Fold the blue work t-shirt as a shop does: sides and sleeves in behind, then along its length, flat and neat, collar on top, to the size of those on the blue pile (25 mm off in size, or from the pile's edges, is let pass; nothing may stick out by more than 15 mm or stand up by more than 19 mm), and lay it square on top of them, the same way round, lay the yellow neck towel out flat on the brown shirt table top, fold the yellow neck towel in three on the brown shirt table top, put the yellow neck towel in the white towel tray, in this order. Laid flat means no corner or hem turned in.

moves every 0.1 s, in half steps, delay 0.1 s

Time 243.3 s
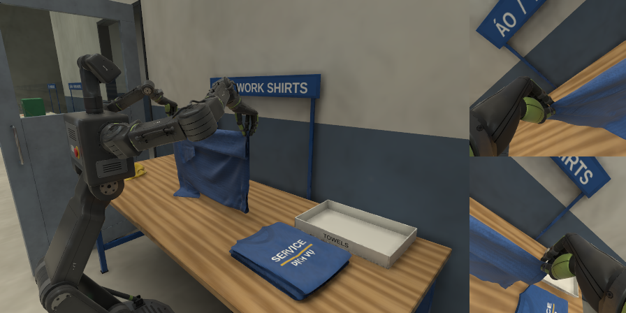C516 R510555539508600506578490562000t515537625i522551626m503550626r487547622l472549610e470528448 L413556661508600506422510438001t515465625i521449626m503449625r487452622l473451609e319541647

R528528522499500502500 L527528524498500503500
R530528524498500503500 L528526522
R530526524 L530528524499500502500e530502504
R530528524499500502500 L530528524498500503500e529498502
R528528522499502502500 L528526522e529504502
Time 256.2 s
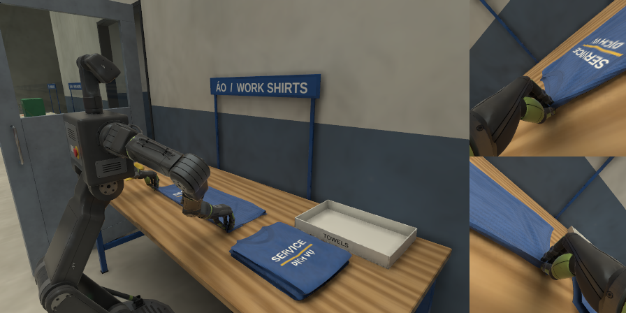C516 R484649518527594522571466561000t515537625i522551626m503550626r487547622l472549610e464562436 L383649637527594521428534439000t515465625i522449626m503449625r487452622l473451609e295566636

R490500490 L489500491
R490500490 L487502490
R490500490e500498503 L488500493
R492500494 L491500495
R497500498
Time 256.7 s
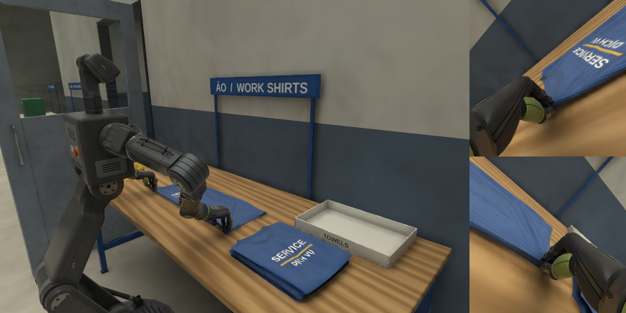C516 R482649516527594522571466561000t515537625i522551626m503550626r487547622l472549610e463562435 L380649635527594521428534439000t515465625i522449626m503449625r487452622l473451609e294566636

hold
hold
R498498499
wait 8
Rt505535482i497480490m502492495r500502500l500502500 Lt504463482i497520490m501508495r500499500l499498501
Rt502515493i499497498m501506499r499511501l498511502 Lt502483492i499500499m501494499r500492500l497489502
Rt500488499i500519501m500523500r498529502l498523502 Lt500510499i499481500m501482500r499475501l498472502
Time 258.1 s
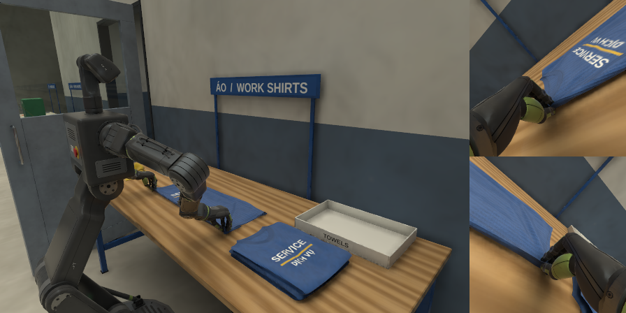C516 R482649516527594522571466561000t515537625i522551626m503550626r487547622l472549609e463561435 L380650635527594521428534439001t516464625i522448626m503449625r487452622l473451609e294565636

Rt500475500i500525500m500528501r499528501l501529499 Lt499524500i500474500m501472500r500473500l500471500
Rt500470501i499524499m500522500r501518499 Lt499530501i499475499m500476500
Rt500482500i499516498m500511499r502508498l502511498 Lt499518500i500485499m500487500r501490499l502490498
Rt500492500i499507499r501505498l501505499 Li500495499r500494499
Rt500494500m500501500 Lt500508500
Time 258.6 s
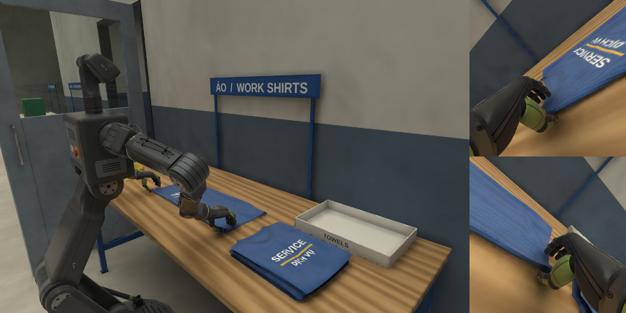C516 R482649516527594522571465561047t515517624i521578625m504579625r487577622l472581609e463561435 L380649635527594521429534439048t515482624i521420626m504419625r487423622l472419610e294565636

Li500501500r500498500
Rr500501500 Lt500508501
Rt500494501 Lt499509501
hold
Rt500493501 Lt499509500
Lt500509500
Rt500492501
Lt500509500
R495500496 L497500495
